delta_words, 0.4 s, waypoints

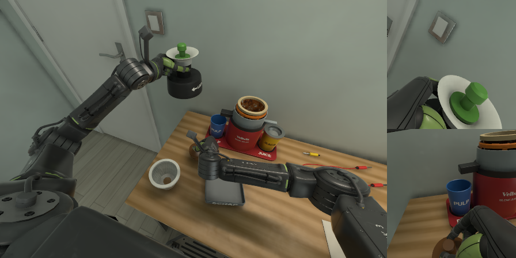R 20 522 389, -48 74 48, 71 0 71, 10, tips 15 28 124, 15 61 126, 7 45 63, -10 42 56, -22 42 51. L -42 245 558, 84 34 43, 46 0 -89, 52, tips 15 -13 124, 24 -79 126, 6 -80 125, -10 -43 56, -22 -41 51. Base. Head 21 47. Camera 614, 0 73 68, 100 0 0

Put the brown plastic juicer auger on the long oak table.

R down 7 close 10t502515496i502486495m500500500r499500501l500500500 L right 0 close 15t503468493i499515498m500516496r500500500l501501501 B500500500
